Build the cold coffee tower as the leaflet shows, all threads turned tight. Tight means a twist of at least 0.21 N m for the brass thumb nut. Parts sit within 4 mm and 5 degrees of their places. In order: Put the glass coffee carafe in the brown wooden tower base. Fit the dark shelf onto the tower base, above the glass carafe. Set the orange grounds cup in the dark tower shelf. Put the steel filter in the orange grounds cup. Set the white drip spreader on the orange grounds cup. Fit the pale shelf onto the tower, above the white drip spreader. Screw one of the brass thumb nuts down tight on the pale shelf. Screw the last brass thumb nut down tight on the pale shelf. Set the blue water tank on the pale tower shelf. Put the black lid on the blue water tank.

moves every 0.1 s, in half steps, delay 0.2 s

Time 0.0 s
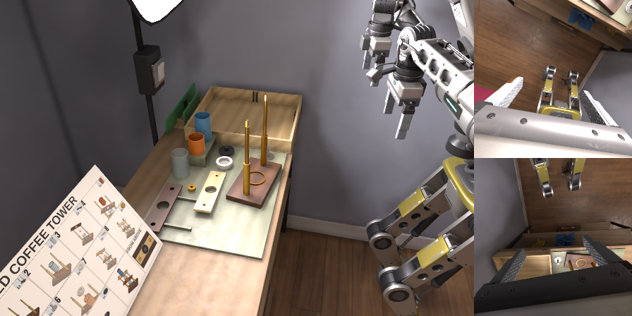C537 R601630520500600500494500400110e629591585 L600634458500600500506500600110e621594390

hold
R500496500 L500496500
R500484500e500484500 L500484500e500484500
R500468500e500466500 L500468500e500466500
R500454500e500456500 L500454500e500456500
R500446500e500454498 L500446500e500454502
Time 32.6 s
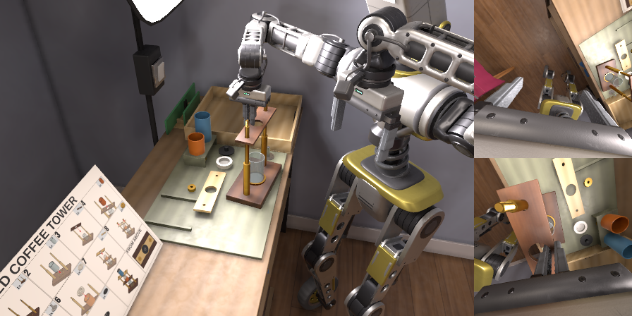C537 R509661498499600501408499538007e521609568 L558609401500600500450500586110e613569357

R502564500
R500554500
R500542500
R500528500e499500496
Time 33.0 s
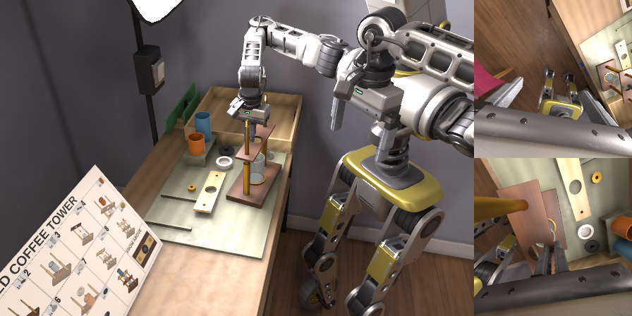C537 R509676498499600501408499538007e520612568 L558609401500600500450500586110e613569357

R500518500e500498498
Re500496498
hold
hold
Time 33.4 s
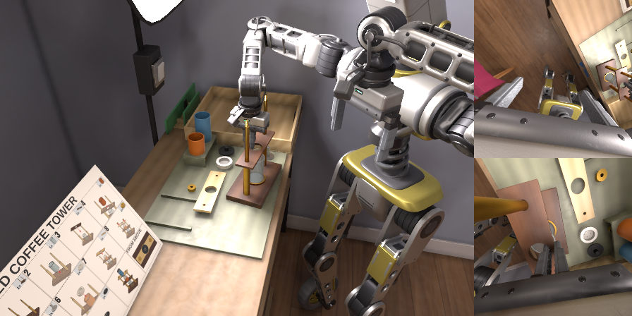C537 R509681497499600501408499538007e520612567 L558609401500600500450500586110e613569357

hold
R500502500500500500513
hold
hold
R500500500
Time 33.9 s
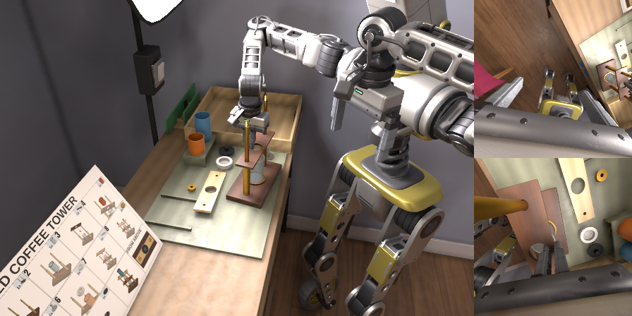C537 R509681497499600500408499538020e520612567 L558609401500600500450500586110e613569357

R500494500
R500486500
R500476500
R500470500
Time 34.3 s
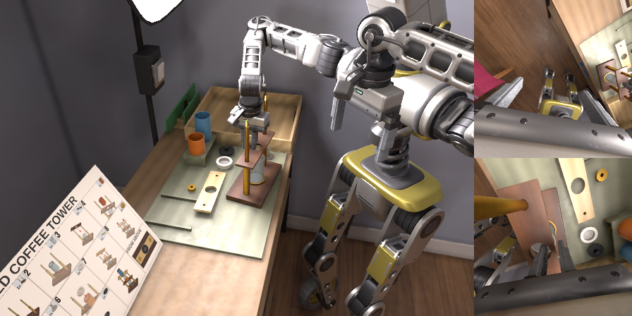C537 R509680498499600500408499538020e520612567 L558609401500600500450500586110e613569357

R500472500
R500480500
R500490500
R500496500
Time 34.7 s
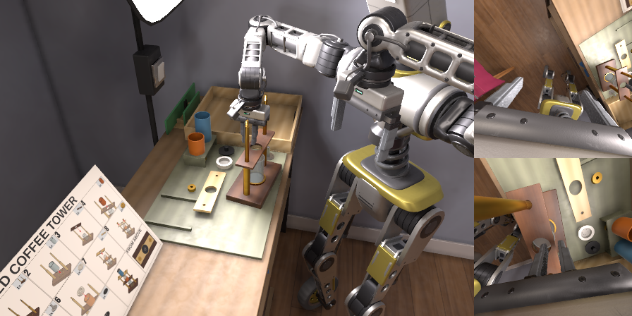C537 R509674498499600500408499538020e521611568 L558609401500600500450500586110e613569357

hold
hold
R494492503
R489480506
R479460510
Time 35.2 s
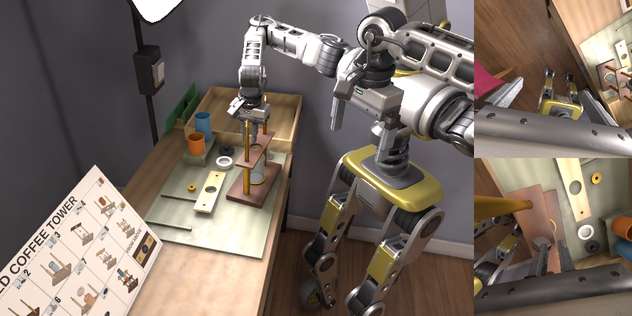C537 R509673498499600500408499538020e521611568 L558609401500600500450500586110e613569357

R472444515
R464432518500500498500
R461428521
R466438518
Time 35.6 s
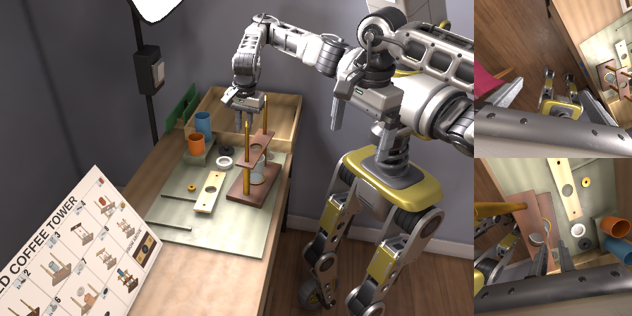C537 R503662501499600500408499538020e523610570 L558609401500600500450500586110e613569357

R476454512
R483470507500500500500
R490482504
hold
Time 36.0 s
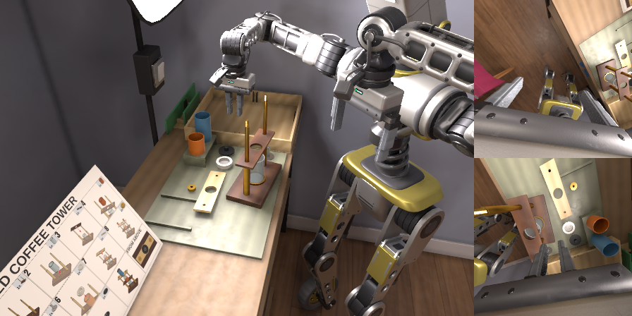C537 R497651503500600500408500538020e523609570 L558609401500600500450500586110e613569357

hold
hold
B500500495
B500500481
R500500502 B500500464
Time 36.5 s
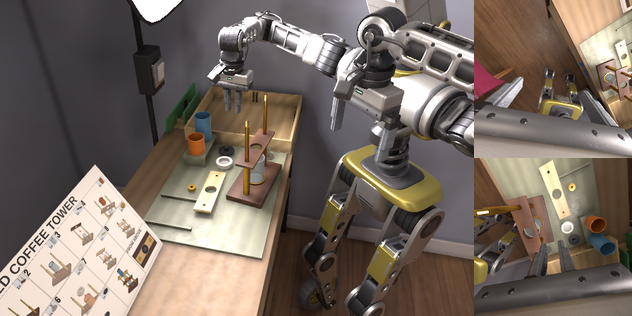C537 R497650504500600500408500538020e523608570 L558609401500600500450500587110e613569357

R499500504 L498500502 B500500453
B500500455
B500500469
hold
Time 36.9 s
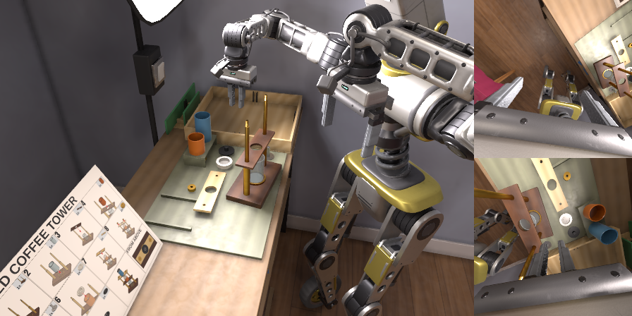C537 R500650514500600500411500546020e532608577 L552609406500600500458500591110e603569357

R499500496 L502500498
hold
R500500500
hold
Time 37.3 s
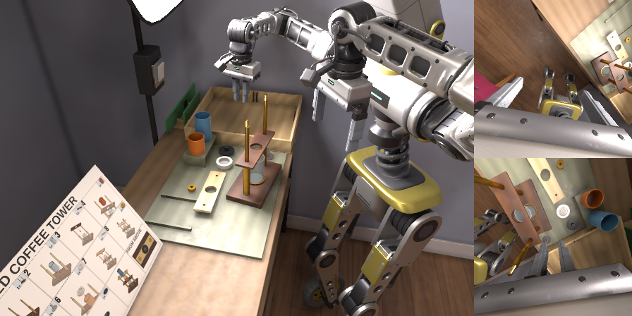C537 R503650520500600500414500551020e538608581 L549609410500600500463500593110e597569358

hold
hold
R492506501500502500540
R483516505500502500540
R467530508500504500540
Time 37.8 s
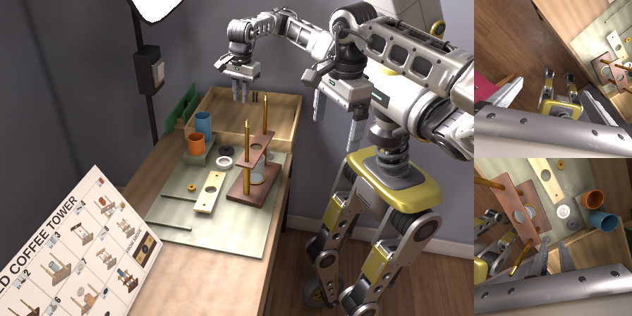C537 R503650520500600500414500551020e538608581 L549609409500600500463500593110e597569357

R451542510500508500524
R433554513500512500500
R419566515500512500500
R414572518500514500500
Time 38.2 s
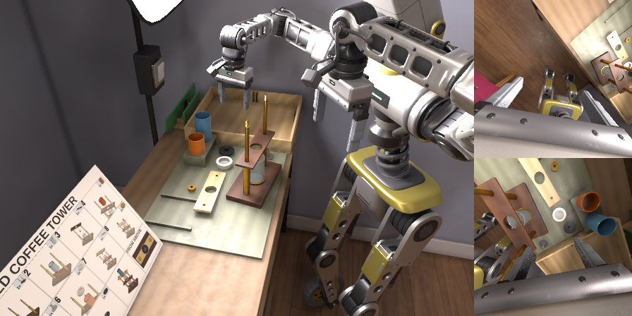C537 R494657521500600500417500555084e535609579 L549609410500600500463500593110e597569357

R412572519500514502500
R418568518500512502500
R427560514500512502500
R445546511500510502500
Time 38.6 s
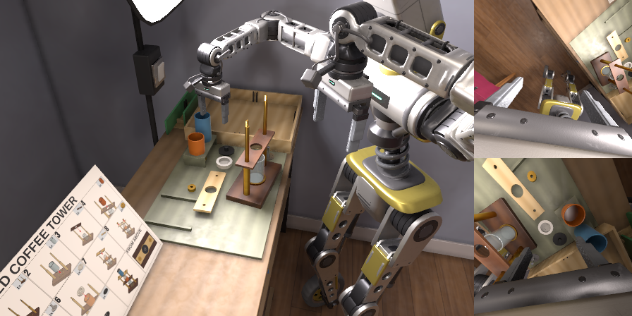C537 R476672525501600500423500563084e527610573 L549609410500600500463500593110e597569357

R461532507500506502500
R474518504498504502500
R486510502
R494504501e497494494
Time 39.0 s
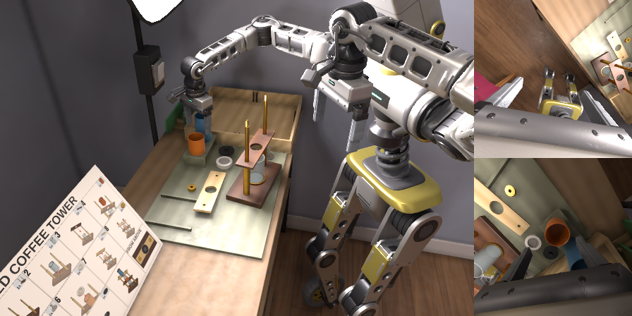C537 R466681527500600500426500568084e522612569 L549609410500600500463500593110e597569357

hold
hold
hold
R498508502
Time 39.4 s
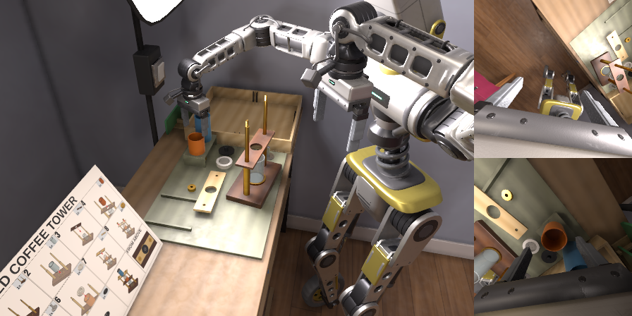C537 R464682527500600500427500568084e521611568 L549609410500600500463500593110e597568357

R498520502
R498534502
R500544502502500498500
R500544502
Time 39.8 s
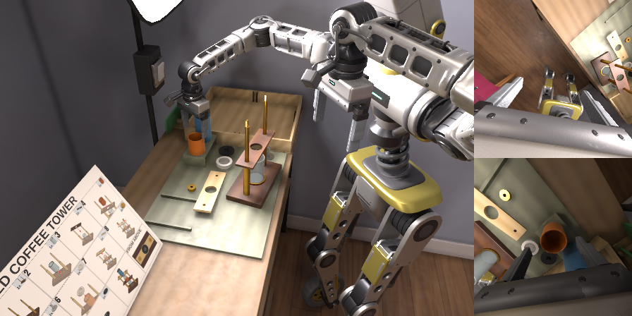C537 R463686528500600500427500568084e521612567 L549609410500600500463500593110e597568357

R500536502
R500524500
R500516500
hold
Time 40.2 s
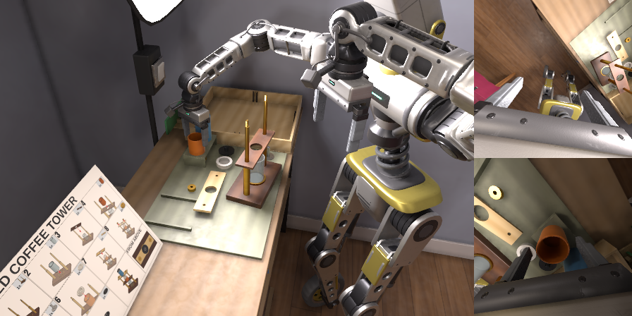C537 R463694528501600500427500568084e520615566 L549609410500600500463500593110e597568357

hold
hold
R500500500500500500469
hold
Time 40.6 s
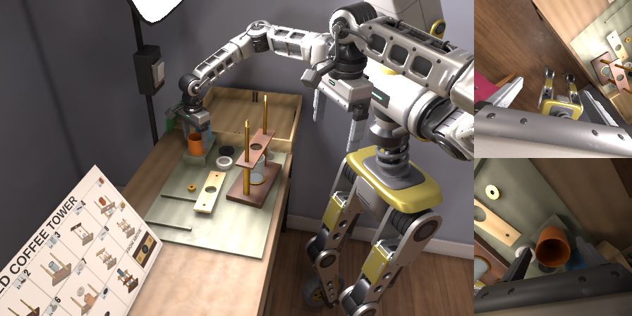C537 R463695528501600500427500568084e519615565 L549609410500600500463500593110e597568357

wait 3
R500500500500500500495
hold
hold
R500488500
R500476498500502500500
R505458495500506500500
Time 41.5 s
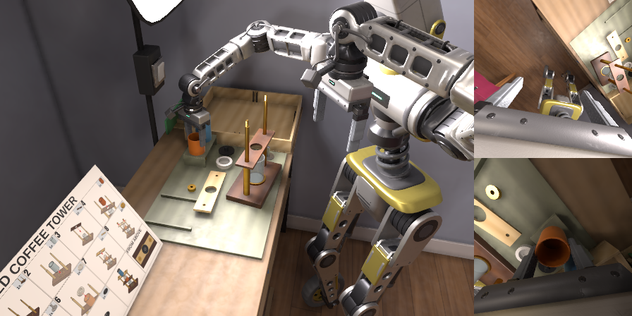C537 R463695528501600500427500568057e520615566 L549609410500600500463500593110e597568357

R518444489500512500500
R542440473500528500500
R564444457500546500500
R578442447500556500500
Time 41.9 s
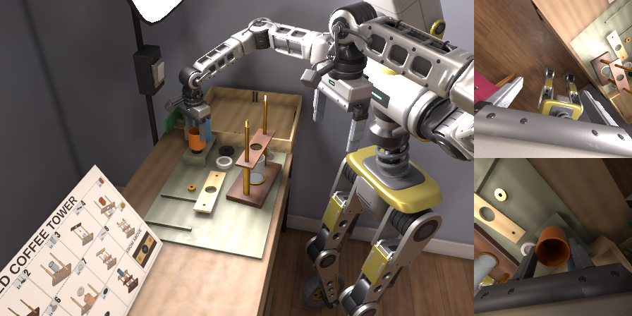C537 R466685526500600500432500573057e522612569 L549609410500600500463500593110e597568357

R584438444500560500500
R588436441500560500500
R588436441500562498500e504478501
R588438441500562498500
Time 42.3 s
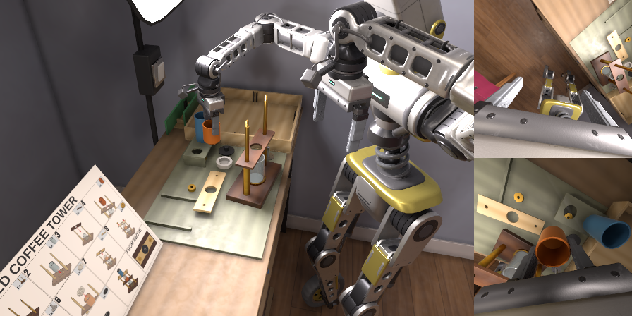C537 R483672515499600500467500594057e527609573 L549609410500600500463500593110e597568357

R588444443500562498500
R585462448500556498500
R575482453500548498500
R561496462500536498500
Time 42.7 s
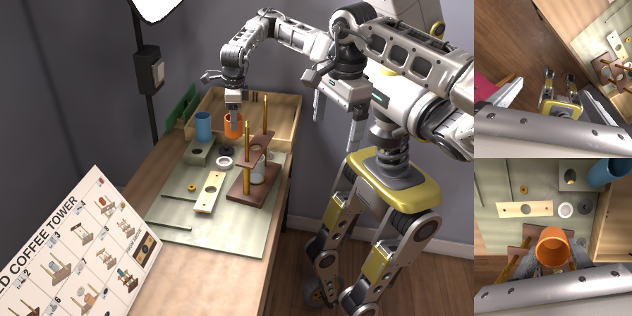C537 R502660503499600500512500599057e525605571 L549609409500600500463500593110e597569358

R544502472500526500500
R528504483500518500500
R515504491500510498500
R506502497
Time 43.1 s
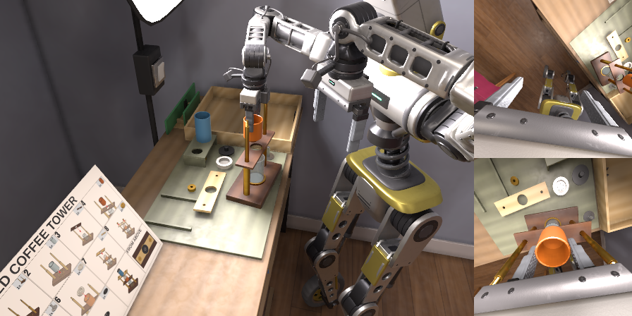C537 R514659496499600500536500593057e522604568 L549609409500600500463500593110e597569358

hold
hold
R498508498
R498518498498500500500
R500524498
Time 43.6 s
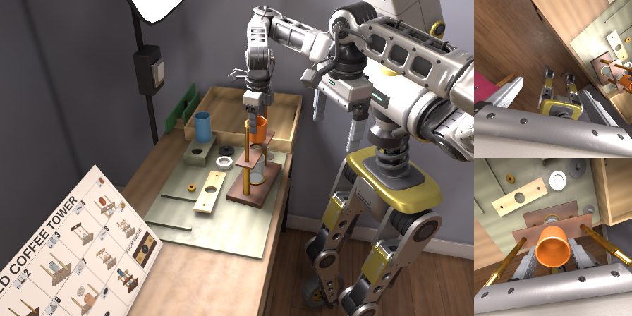C537 R515660495500600500538500592057e522604567 L549609410500600500463500593110e597569358

R500524500
R500522500
R500520500
R500518500
